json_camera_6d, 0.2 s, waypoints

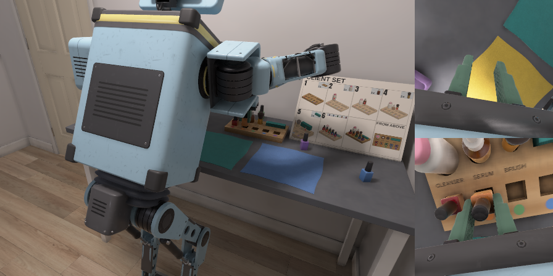R 175 -88 1175, 11 74 66, 90 22 -39, 26. L -128 -235 1168, 39 83 40, -4 45 -89, 31. Base. Camera 1314, 1 -89 -45
{"right": {"position": [0.175, -0.088, 1.175], "rotation": [0.431, -0.639, 0.637, 0.895, 0.215, -0.390], "gripper": 0.026}, "left": {"position": [-0.128, -0.235, 1.168], "rotation": [0.922, -0.330, -0.203, -0.036, 0.450, -0.892], "gripper": 0.031}, "base": [0.000, 0.000, 0.000]}

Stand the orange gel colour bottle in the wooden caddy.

{"right": {"position": [0.176, -0.086, 1.176], "rotation": [0.431, -0.639, 0.637, 0.895, 0.215, -0.390], "gripper": 0.020}, "left": {"position": [-0.128, -0.235, 1.168], "rotation": [0.922, -0.330, -0.203, -0.036, 0.450, -0.892], "gripper": 0.031}, "base": [0.000, 0.000, 0.000]}
